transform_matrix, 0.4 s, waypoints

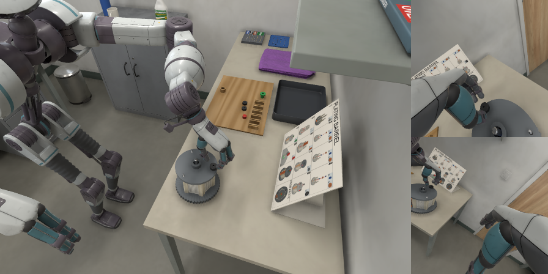R 515 -496 339, 0 0 -100, 100 0 0, 119, tips 21 -14 152, 30 130 154, 6 130 155. L 795 -93 178, -1 -1 -100, -99 15 1, 32, tips 21 -32 153, 34 -85 155, 9 -84 154. Base. Camera 915 -585 844, -20 65 -73, 96 27 -2
right matrix: 0.000 1.000 -0.001 0.515 1.000 0.000 -0.001 -0.496 -0.001 -0.001 -1.000 0.339; gripper: 0.119; thumb: 0.021 -0.014 0.152; index: 0.030 0.130 0.154; middle: 0.006 0.130 0.155
left matrix: -0.147 -0.989 -0.011 0.795 -0.989 0.147 -0.008 -0.093 0.009 0.010 -1.000 0.178; gripper: 0.032; thumb: 0.021 -0.032 0.153; index: 0.034 -0.085 0.155; middle: 0.009 -0.084 0.154
base: 0.000 0.000 0.000

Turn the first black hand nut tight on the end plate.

right matrix: -0.001 1.000 0.000 0.515 1.000 0.001 0.000 -0.496 0.000 0.000 -1.000 0.340
left matrix: 0.635 -0.773 -0.004 0.795 -0.773 -0.635 -0.003 -0.096 0.000 0.005 -1.000 0.179
